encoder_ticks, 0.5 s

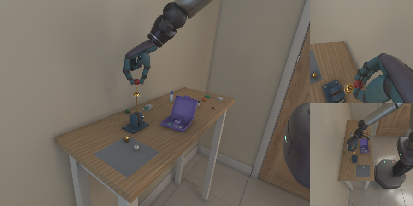R joints 16 30 19 98 31 28 -65, 591 68 183, 0 0 -100, 79 62 0, 14, tips 14 31 124, 24 60 126, 6 59 125, -10 43 56, -22 42 51. Torso joints 716. Base. Camera 189 494 322, 56 -75 -35, -79 -61 5
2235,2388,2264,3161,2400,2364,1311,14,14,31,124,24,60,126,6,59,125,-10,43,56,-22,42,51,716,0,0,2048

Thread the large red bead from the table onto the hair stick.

2248,2423,2281,3174,2416,2322,1275,0,16,43,121,22,52,123,6,55,123,-10,43,56,-21,41,51,716,0,0,2048
